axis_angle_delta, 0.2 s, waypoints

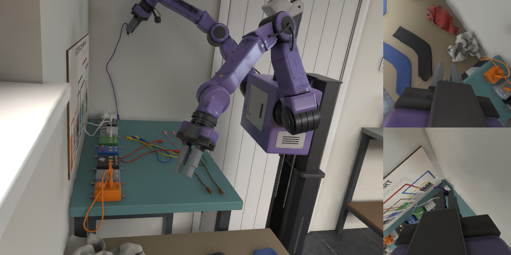R 653 -440 1296, 53 -25 -81, -43 -90 0, 10. L 467 445 993, 34 42 -84, 77 -64 -1, 20. Base. Camera 589 1173 1349, -17 -94 -31, -98 14 11

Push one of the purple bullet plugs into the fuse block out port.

right position: 0.0 0.0 0.0; gripper: 0.0
left position: 0.0 0.0 0.0
base: 0.0 0.0 0.0
